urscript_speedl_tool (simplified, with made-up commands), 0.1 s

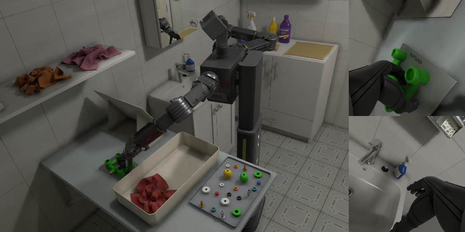R 233 831 2047, 0 100 0, -61 0 79, 81, tips 13 -10 103, 18 89 104, 3 90 105, -11 90 102, -24 88 86. L -365 1011 1075, -14 96 -24, 70 -8 -71, 38, tips 13 -14 104, 19 -65 105, 5 -64 105, -8 -34 54, -18 -33 49. Base. Camera 1038, -6 55 83, 99 11 0

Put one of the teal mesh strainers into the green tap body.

right: speedl(in_tool([0.000, 0.000, 0.000, 0.00, 0.00, 0.00]), a=5)
right: rq_move(0)
right: set_thumb([0.000, 0.000, 0.000])
right: set_index([0.000, 0.000, 0.000])
right: set_middle([0.000, 0.000, 0.000])
right: set_ring([0.000, 0.000, 0.000])
right: set_little([0.000, 0.000, 0.000])
left: speedl(in_tool([-0.008, 0.007, -0.040, -0.06, 0.00, 0.02]), a=5)
left: rq_move(133)
left: set_thumb([0.000, 0.000, 0.000])
left: set_index([0.000, 0.000, 0.000])
left: set_middle([0.000, 0.000, 0.000])
left: set_ring([0.000, 0.000, 0.000])
left: set_little([-0.002, 0.003, 0.011])
set_base([0.000, 0.000, 0.00])
